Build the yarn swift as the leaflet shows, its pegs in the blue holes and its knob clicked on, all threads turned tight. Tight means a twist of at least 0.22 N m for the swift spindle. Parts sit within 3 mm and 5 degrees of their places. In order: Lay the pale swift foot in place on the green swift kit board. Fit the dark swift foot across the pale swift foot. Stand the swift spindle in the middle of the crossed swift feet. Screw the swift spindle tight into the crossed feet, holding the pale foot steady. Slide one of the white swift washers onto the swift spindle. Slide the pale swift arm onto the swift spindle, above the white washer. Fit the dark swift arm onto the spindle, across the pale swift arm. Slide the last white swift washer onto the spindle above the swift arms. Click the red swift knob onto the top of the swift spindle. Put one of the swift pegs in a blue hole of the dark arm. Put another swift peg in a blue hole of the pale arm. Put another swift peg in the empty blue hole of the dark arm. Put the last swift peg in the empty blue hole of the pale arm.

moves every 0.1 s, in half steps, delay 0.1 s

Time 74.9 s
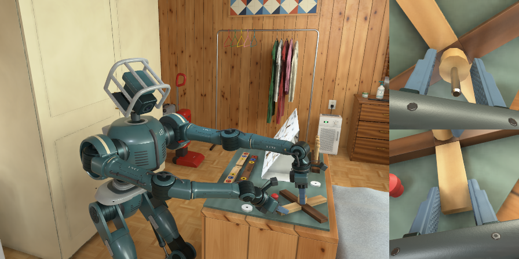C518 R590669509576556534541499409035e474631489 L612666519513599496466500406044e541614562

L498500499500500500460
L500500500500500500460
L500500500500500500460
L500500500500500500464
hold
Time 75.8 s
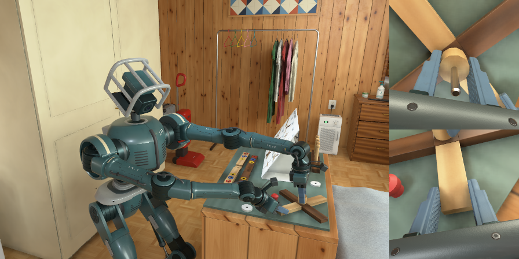C518 R590669509576555534541501409035e474632489 L612666519512599494440503420032e544614566

R500500500 L501502503517590492500
L501504503517600490500
L504504502519602491500
L504504500517604490500
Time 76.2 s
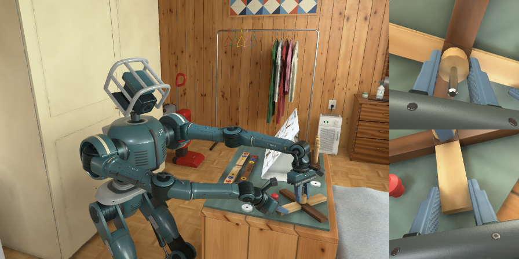C518 R590669509576555534541500409035e473632489 L611665520511599494402510481034e544613566

L505506498518602488500
L507506499516602489500
L506506496516604489500
L507506494514604488500
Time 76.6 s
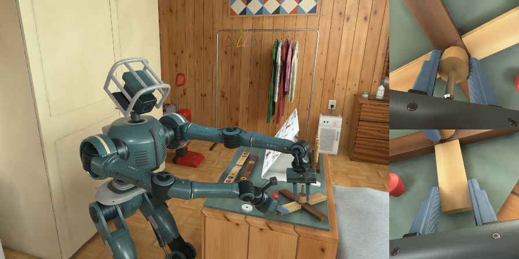C518 R590669509576556534541499409035e474631489 L611665520511599495413512547034e544613565

L507504494512602492500
L506502496512602492500
R500500500 L503500497512604492500
L503500499511602494500
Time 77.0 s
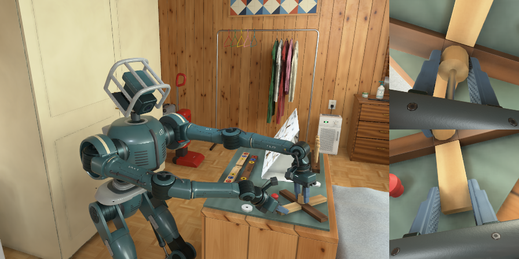C518 R590669509576556533541499409035e474631489 L612666520513599496473507596033e544613567

L503500499512600497500
L501500498511576496500
L500500500505536498500
hold
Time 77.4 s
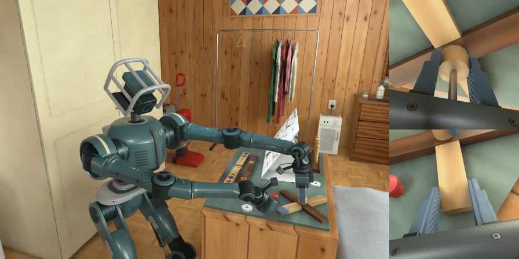C518 R590669509576556534540501408035e474631489 L612666519513599495534500594033e544614566

hold
L500498500501500498511
hold
L500500500
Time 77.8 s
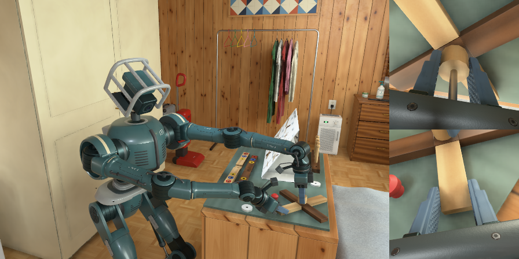C518 R590669509576556534541500409035e474631489 L612666519513599495536500593041e545613568

hold
hold
L502500501497472501500
L500500500491428505500e489504484
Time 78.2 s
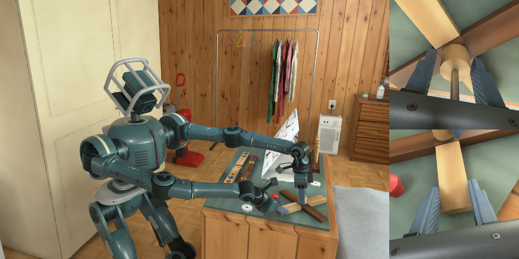C518 R590669509576556534541500409035e474631489 L612666519513599495533500594044e544614566

L500500500487402505500e496502494
L500500500485396504500e502498505
L500500500485394504500e504498506
L500500500485394504500e502498505
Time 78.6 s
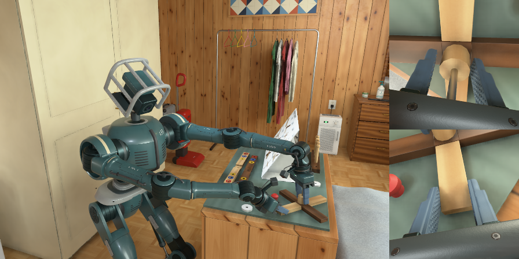C518 R590669509576556534541500409035e474631489 L612666519513599495462509592044e544614566

L500500500485394504500
L500498500485394504500
L500500500485394504500
L500500500484394506500
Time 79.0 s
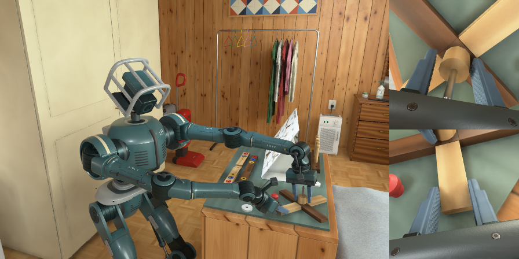C518 R590669509576556534541500409035e474631489 L612666519514599495408514535044e545613568

L500500500484394506500
L500500500487394505500
L500500500487394505500e495502491
L498500499485396504500e503498503
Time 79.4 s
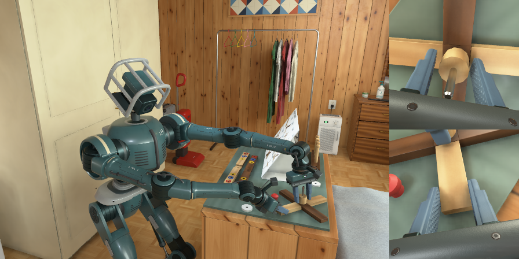C518 R590669509576556534541500409035e474631489 L612666519513599496415509448044e544614565

L501500503485394504500e500500500
L500500500485394504500e499500497
L498500499485394504500e499500493
L500500500485396504500e495500496
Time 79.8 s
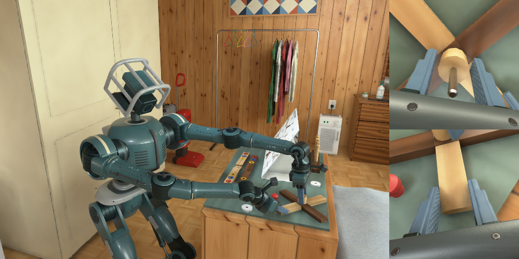C518 R590669509576556534541500409035e474631489 L612666519513599496470500405044e543614565

L500500500485396504500e496502494
L499500502485394504500e497500497
L499500502484394506500e496502494
L500500500485394504500e495502491
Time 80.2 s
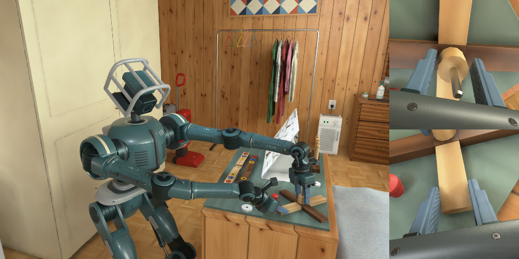C518 R590669509576556534541500409035e474631489 L612666520513599496556489418044e543614564

L498500499487394505500e496502494
L498500499487394505500e499500497
L500500500485394504500e500500500
L500500500485394504500e500500500
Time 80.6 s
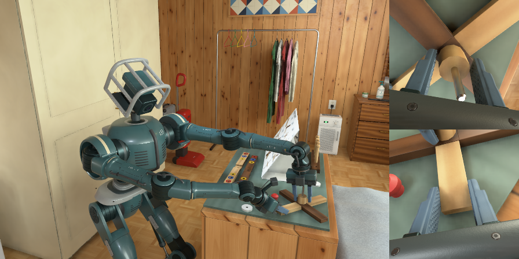C518 R590669509576556534541500409035e474631489 L612666519513599496598486484044e542614563

L500500500484394506500e501500503
L500498500484396506500e502500501
L500498500489424504500
L500500500495466502500
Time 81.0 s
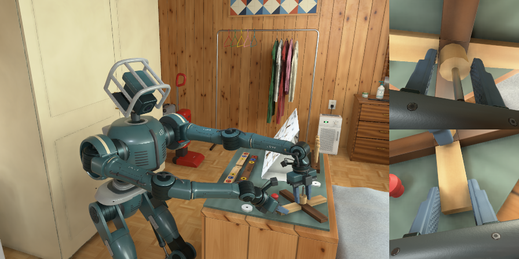C518 R590669509576556534541500409035e474632489 L612666519513599495586491550044e542614563

L500502500500492500500
hold
L500500500500500500460
L500498500500500500460
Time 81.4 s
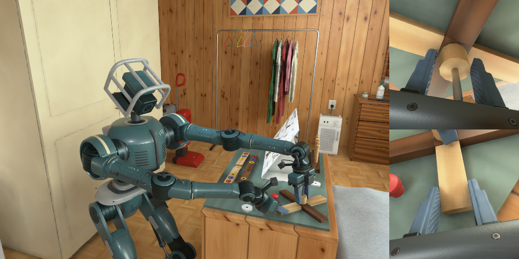C518 R590669509576556534541500409035e474632489 L612666519513599496582492557041e542615563

L500498500500500500460
hold
hold
L500500500505528498500
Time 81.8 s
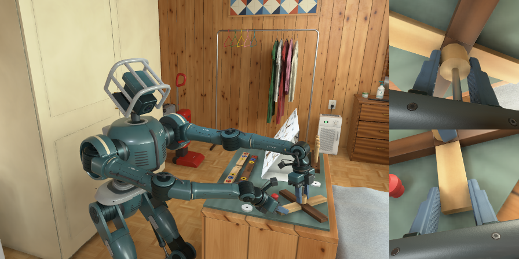C518 R590669509576555534541500409035e473632489 L612666519513599495582493557034e542615563

L500500500511572496500e504498506
L502502501514598493500e500500500
L503504499517606490500e497502497
L504504500517606490500e497502497
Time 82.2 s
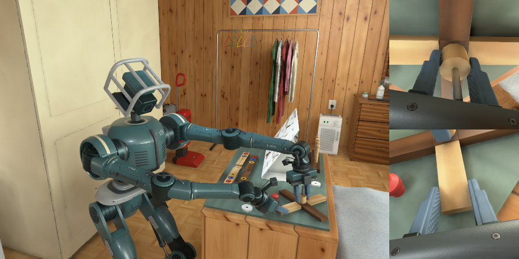C518 R590669509576555534542499409035e474632489 L611666520511599494599490506034e543614564

L505504498516606489500e497502497
L508504497514604488500e499502497
L508504497513606490500e501502503
L509504495513608490500e504500506
